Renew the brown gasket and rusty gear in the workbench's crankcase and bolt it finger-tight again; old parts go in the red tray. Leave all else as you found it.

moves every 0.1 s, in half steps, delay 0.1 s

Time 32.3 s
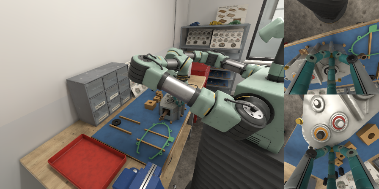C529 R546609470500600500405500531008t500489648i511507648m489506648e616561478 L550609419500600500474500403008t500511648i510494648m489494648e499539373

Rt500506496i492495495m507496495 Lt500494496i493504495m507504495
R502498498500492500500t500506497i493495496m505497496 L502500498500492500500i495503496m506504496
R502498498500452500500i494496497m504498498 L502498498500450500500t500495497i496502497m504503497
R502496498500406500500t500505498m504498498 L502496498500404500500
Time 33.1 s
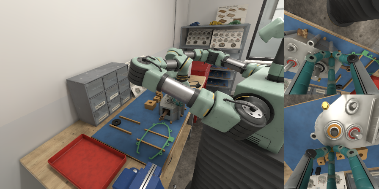C529 R546609470500600500415500448007t500489647i511506647m490506647e616556478 L550609419500600500558500418007t500511647i510494647m490494647e498542373

R502496498500352502500 L502496498502350500500t500494498m506504497e494528506
R504496498500352500500 L502496498500352500500
R504496498502352500500 L502496498500352500500
R504496498502354500500 L502496498500350500500
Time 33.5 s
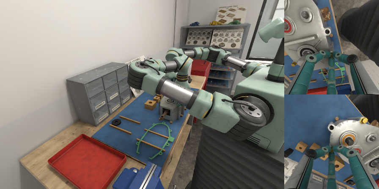C529 R546609470500600500474500403007t500490647i510506647m490506647e617553477 L550609419500600500598500482006t500511647i510494647m490494647e497546374

R504496498502354500500 L502496498500350500500
R504496498500354500500 L502496498500350500500
R504496498500354500500 L502496498500350500500
R504496498500354500500 L504498498500350500500
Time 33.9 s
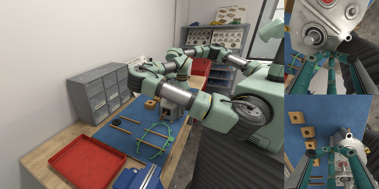C529 R546609470500600500557500418006t500490647i509506647m489505647e617550476 L550609419500600500576500565007t500511647i510494647m490494647e496550375

R504498498500354500500 L504496498500350500500
R504498498500352500500i495496497m508498496 L504498498500352502500
R504496498500352500500 L504496498500352502500
R504496498502352500500 L504498498500352500500e497538510
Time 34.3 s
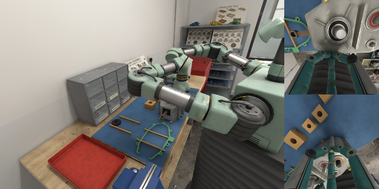C529 R546609470500600500600500501006t500489647i510505647m490506647e617546475 L550609420500600500488500599006t500511647i510494647m490494647e496555376

R504498498502354502500 L504496498500350500500
R506498498500354500500 L504498498500350500500
R506496500500354500500 L504496498500350500500
R506496500500354500500m506496497 L504498498500350500500
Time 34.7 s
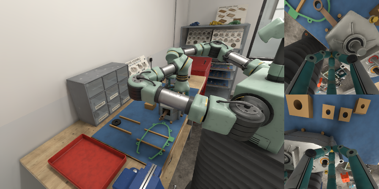C529 R546609470500600500572500570006t500489647i510505647m491506646e617545475 L550609419500600500422500562006t500511647i510494647m490494647e496560378

R504498500500354500500 L504498498500350500500
R504498500500354500500 L504498498500352500500e503542512
R504498500502354500500i493498497m505496497 L504496498500352500500
R504498500502352500500 L504498498500352500500
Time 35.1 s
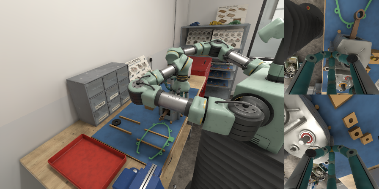C529 R546609470500600500494500600006t500489647i511505647m491506646e617543474 L550609419500600501402500479006t500511647i510494647m490494647e496566379

R504498500500352500500 L504498498500350500500
R504498500500360500500 L504498500500358500500
R504498500500402500500 L504498500500400500500
R504498500500448500500 L504498500500448500500
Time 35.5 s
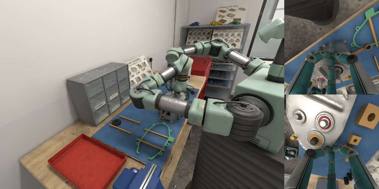C529 R546609470500600500421500561006t500489647i510506647m490506646e617542474 L550609419500600500452500412006t500511647i509494647m490494647e497573381

R504498500500484500500
hold
L502498500500500500500
R504498500500502500500t500504499i495498498m504497498 L502498500500502500500t500495498i497503498m504503498
R504498500500508500500t500501499i498499499m501499499 L502498500500508500500t500498499i499501499m501501499
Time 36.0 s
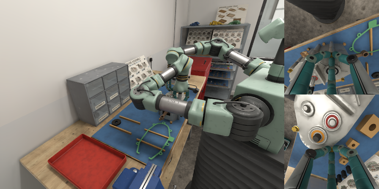C529 R546609470500600500413500550006t500490647i510506647m490506646e617542474 L550609419500600500464500407006t500510647i510494647m490494647e497575382

R502498500500522500500t500499500i501500500m499500500 L504498500500522500500t500501500i501500500m499500500
R502498500500562500500t500498500i502501500m498501500 L504498500500562500500t500502500i502499500m498499500e496490498
R502498498500602500500t500497500i502502500m497502500e496514504 L502498498500602500500t500503500i503498500m497498500
R504498498500632500500t500496500i503503500m496502500 L502498498500634500500t500504500i504497500m496497500
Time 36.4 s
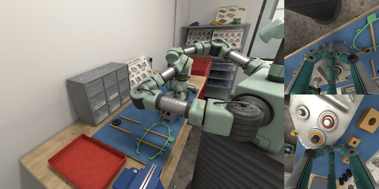C529 R546609470500600500425500567010t500488647i512506648m489506646e617542473 L550609419500600500446500416010t500513648i511494647m488494647e497574382

R504498498500642500500t500493499i504503499m495503500 L502496498500644500500t500507499i504497500m496497500
R502496498500644500500t500495499 L502496498500648500500t500505499i503498500
R502498498500646500500 L502496498500648500500i502499500
R502498498500646502500 L502498498500648500500
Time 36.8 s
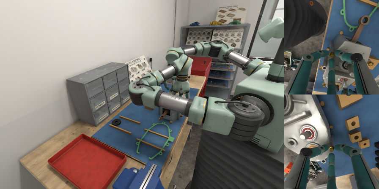C529 R546609470500600500499500600020t500481646i516509647m484509646e617544474 L550609419500600500401500484020t500519647i515491647m484491647e496568380

R502498496500646502500 L502498498500646500500
R504496498500644500500 L502498498500646500500t500499500e499470490
R504496498500644500500 L502496498500646500500
R502498498500644500500 L502496498500648500500
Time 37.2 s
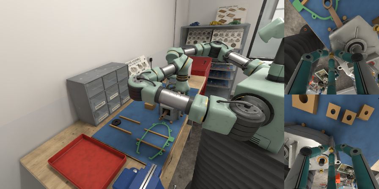C529 R547609470500600500575500566022t500481646i516509647m484509647e617545475 L550609419500600500424500565021t500519647i516491647m484491647e495561378

R502498498500646500500 L502496498500648500500
R502498498500646500500 L502498498500648500500
R504498498500646500500e498524506 L504498500500648500500
R502498498500644500500 L504498500500648500500
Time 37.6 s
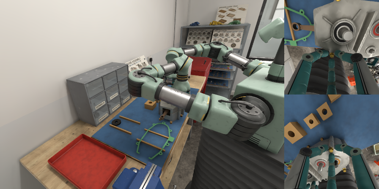C529 R546609470500600500599500487022t500481646i516509647m484509647e617547475 L550609419500600500502500600021t500518647i516491647m484491647e496555376

R502498498500644500500 L502498500500648500500
R502498500500646502500 L502498498500646500500
R502498498500646500500 L502498496500646500500
R502496498500646500500 L502496498500648500500
